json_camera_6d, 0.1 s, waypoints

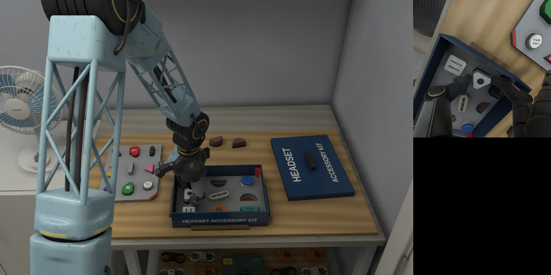R -53 161 1211, -2 72 69, -50 -61 62, 39, tips 0 -32 177, 30 126 155, 0 30 179, -30 126 155. Base. Camera 943, -3 -78 -63
{"arm": {"position": [-0.053, 0.161, 1.211], "rotation": [-0.868, 0.331, -0.370, -0.496, -0.608, 0.620], "gripper": 0.039, "thumb": [0.000, -0.032, 0.177], "index": [0.030, 0.126, 0.155], "middle": [0.000, 0.030, 0.179], "ring": [-0.030, 0.126, 0.155]}, "base": [0.000, 0.000, 0.000]}

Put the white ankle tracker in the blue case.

{"arm": {"position": [-0.052, 0.160, 1.211], "rotation": [-0.868, 0.331, -0.370, -0.496, -0.608, 0.620], "gripper": 0.050, "thumb": [0.000, -0.038, 0.176], "index": [0.030, 0.126, 0.155], "middle": [0.000, 0.036, 0.178], "ring": [-0.030, 0.127, 0.155]}, "base": [-0.001, 0.000, 0.001]}
